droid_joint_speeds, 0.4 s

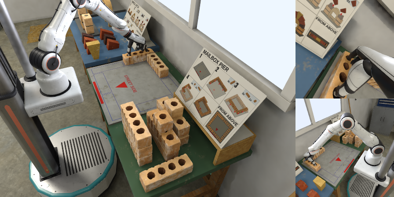R joints -32 42 94 -67 26 79, 687 327 76, 0 0 -100, 100 -1 0, 88, tips 21 -7 176, 22 141 178, 9 64 89, -13 60 80, -32 59 72. Torso joints 498. Base. Camera 167 -1084 961, 29 68 -67, 92 -40 -1

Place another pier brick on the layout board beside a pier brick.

[0.02, -0.19, 0.10, 0.16, 0.09, -0.18, 0.36, 0.000, 0.000, 0.000, 0.000, 0.000, 0.000, 0.000, 0.000, 0.003, -0.003, 0.000, 0.003, 0.002, 0.000, 0.002, 0.000, 0.000, 0.000, 0.000]
